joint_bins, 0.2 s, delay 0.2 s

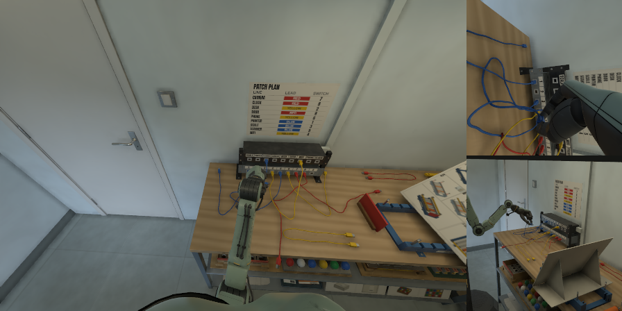R joints 56 12 123 -7 -80 -49, 360 -507 156, -25 -63 -74, 91 -41 4, 0, tips 18 43 148, 21 71 150, 8 54 75, -14 52 67. Torso joints 644. Base. Head -43 41. Camera 92 -57 782, 55 -51 -66, -68 -74 0

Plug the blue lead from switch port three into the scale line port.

135 134 122 158 128 103 1 128 128 128 128 128 128 128 128 128 128 128 128 128 128 128 128 128 128
